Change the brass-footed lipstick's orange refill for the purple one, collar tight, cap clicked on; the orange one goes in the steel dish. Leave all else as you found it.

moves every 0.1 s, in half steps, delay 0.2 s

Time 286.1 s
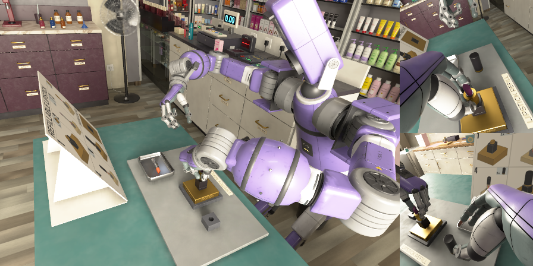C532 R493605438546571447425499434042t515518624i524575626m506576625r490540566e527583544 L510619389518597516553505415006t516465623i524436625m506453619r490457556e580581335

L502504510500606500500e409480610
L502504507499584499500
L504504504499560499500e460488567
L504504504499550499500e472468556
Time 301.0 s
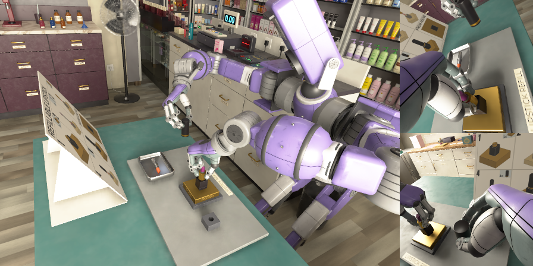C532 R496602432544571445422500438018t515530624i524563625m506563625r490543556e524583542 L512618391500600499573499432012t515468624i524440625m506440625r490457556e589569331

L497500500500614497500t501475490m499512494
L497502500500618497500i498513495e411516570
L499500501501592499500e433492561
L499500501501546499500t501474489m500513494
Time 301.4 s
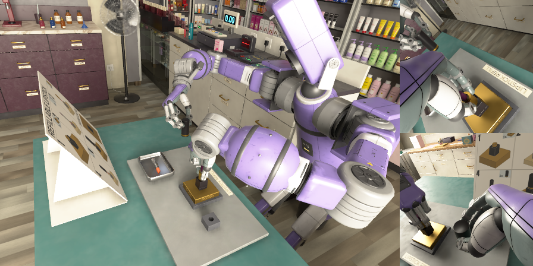C532 R496603432544571445422500438018t515530623i524563625m506563625r490543556e524582542 L512618390500600500505500400012t515467624i524440625m506440625r490457556e576581338

Lt501473488i497513495m500514493
Rt504525491i497485495
hold
hold
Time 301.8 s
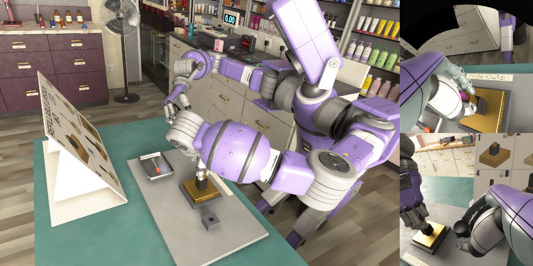C532 R496603432544571445422500438018t515530623i524563625m506563625r490543556e524582542 L511618390500600501463501407011t516467624i524440625m505440624r490457556e567580346

hold
hold
hold
L499500501497528500500t500474489m501513494
R501500501 L499500501497558500500
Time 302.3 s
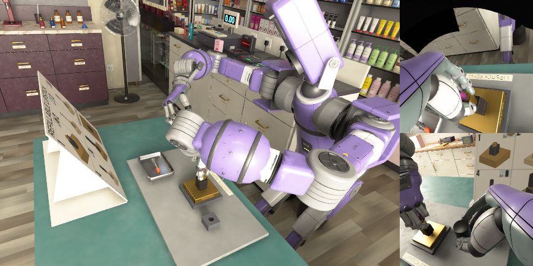C532 R496603432544571445422500438018t515530624i524563625m506563625r490543556e524582542 L511618390500600501463501407011t515467624i524440625m505440624r490457556e567580346

L500500503499572499500e453488557
L500500503499566499500e462474552
R500498500 L500500503499542499500t501475490i497512495
hold
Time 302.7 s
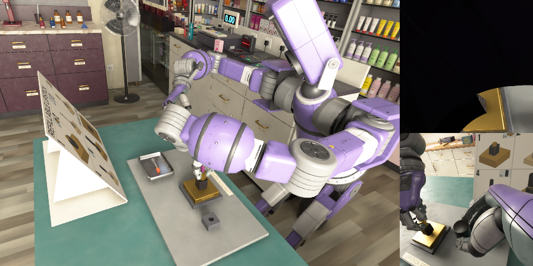C532 R496603432544571445422500438018t515530624i524563625m506563625r490543556e524582542 L511618390500600501430500428012t514467624i524440625m506440625r490457556e561579353

Rt504524491m499490496
hold
Lt501481493i499509497m499509496
L500500500t500493498i500503499m500503499
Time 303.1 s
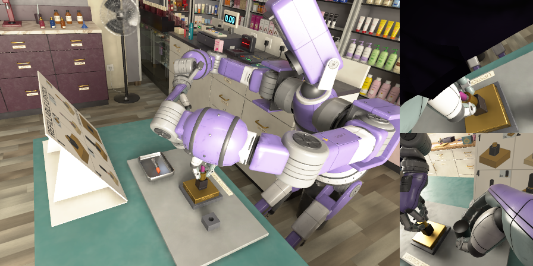C532 R496602432544571445422500438018t515530624i524563625m506563625r490543556e524582542 L511618390500600501422501437012t514467624i523440625m506440625r490457556e558577357

Rt503525491 L500500500499502501500t500501500i500499500m500499500
Lt500501500i499499500
L500500500499498499500t500501500i499498500m500498500
L500500500t500502500i500498500m500498500
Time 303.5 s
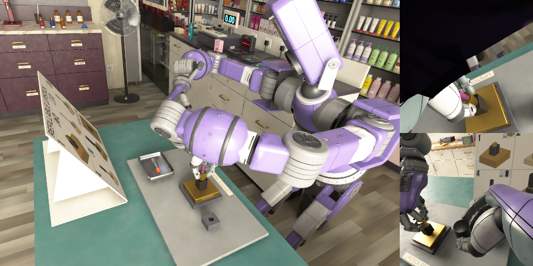C532 R496602432544571445422500438018t516530624i524563626m506563625r490543556e524582542 L511618390499600500421500438016t514469624i524439625m506439625r490457556e558577357

L500500500500492500500t500503500i500497500m500496500
L500500500500456500500m500497500e521496468
L500500500500416500500r500501503
L501500499500394500500r500501505
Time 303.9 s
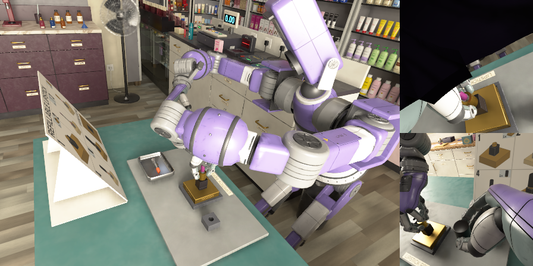C532 R496602432544571445422500438018t515530624i524563626m506563625r490543556e524582542 L511618391500600500425500434021t514472624i523436625m506435625r490457556e558577357

L501500499501390501500t501500500i500499500r500501505e578498419
L500498500501388501500r500501506
L500496500503398500500r500501505e578480442
L500496500504434501500i501499500r500501504
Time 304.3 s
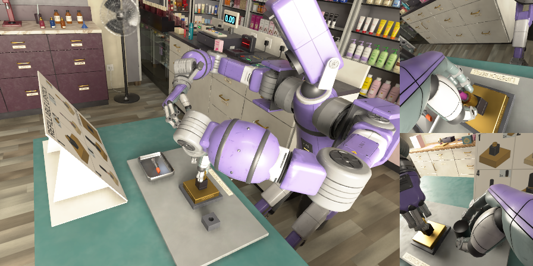C532 R496603432544571445422500438018t515530624i524563626m506563625r490543556e524582542 L511618390500600499489499401023t515473624i523435625m506434625r490459561e570576343

L501498501503474500500
hold
L500500500500498500500
hold
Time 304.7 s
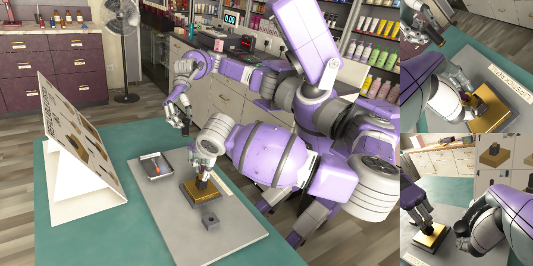C532 R496602432544571445422500438018t515530624i524563626m506563625r490543556e524582542 L511618391500600500528500404024t515473624i524434625m506434625r490460566e581574335

hold
Lt500498500i500502500m500502500
L499502499500502500500t500496500i500504500m500504500
Lm500504500
L500500500500500500500t500496500i500504500m500505500
